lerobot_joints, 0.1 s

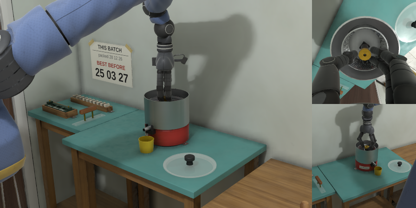R joints 124 32 -134 101 -61 23 -51, 796 -248 179, -1 -1 -100, -91 -42 1, 33, tips 0 -29 176, 15 26 177, -15 26 178. Torso joints 655. Camera -559 -1104 684, 79 53 -32, 55 -84 -3
{"j1.pos": 123.9, "j2.pos": 31.6, "j3.pos": -134.4, "j4.pos": 101.0, "j5.pos": -61.1, "j6.pos": 23.2, "j7.pos": -51.1, "grip.pos": 22, "thumb_x.pos": 0.0, "thumb_y.pos": -28.9, "thumb_z.pos": 176.4, "index_x.pos": 15.2, "index_y.pos": 26.4, "index_z.pos": 177.5, "middle_x.pos": -15.2, "middle_y.pos": 26.5, "middle_z.pos": 177.6, "t1.pos": 654.7}

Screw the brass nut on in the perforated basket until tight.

{"j1.pos": 126.2, "j2.pos": 30.2, "j3.pos": -138.3, "j4.pos": 101.8, "j5.pos": -56.9, "j6.pos": 24.4, "j7.pos": -76.0, "grip.pos": 22, "thumb_x.pos": 0.0, "thumb_y.pos": -28.7, "thumb_z.pos": 176.9, "index_x.pos": 15.2, "index_y.pos": 27.2, "index_z.pos": 177.5, "middle_x.pos": -15.2, "middle_y.pos": 26.8, "middle_z.pos": 177.5, "t1.pos": 653.7}
